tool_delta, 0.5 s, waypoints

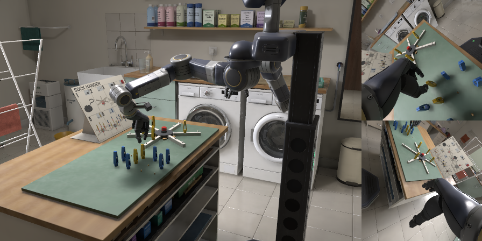R 312 431 1839, 0 100 0, -94 0 -33, 96, tips 15 -12 123, 21 106 124, 4 106 125, -13 107 122, -28 104 102. L -165 497 1348, 0 100 0, -44 0 -90, 12, tips 15 -28 124, 15 -66 125, 6 -43 72, -10 -41 65, -22 -39 59. Base. Camera 603, 0 30 95, 100 1 0

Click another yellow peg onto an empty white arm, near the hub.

R500500500 L500501509499500500501t500500500i500500500m500500502r500500500l500500500 B500500500
